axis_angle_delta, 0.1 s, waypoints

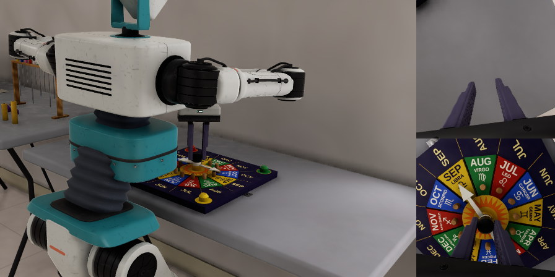R 352 -1 77, 0 1 -100, -72 69 1, 31. L 377 428 113, 0 0 -100, -92 39 1, 40. Base. Camera -773 -906 573, 76 58 -29, 62 -79 4

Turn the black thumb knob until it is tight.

right position: 0.0 0.0 0.1; rotation: -0.04 -0.04 -1.00 0.9; gripper: 0.1
left rotation: -0.66 0.01 0.75 0.8
base: 0.0 0.0 0.0
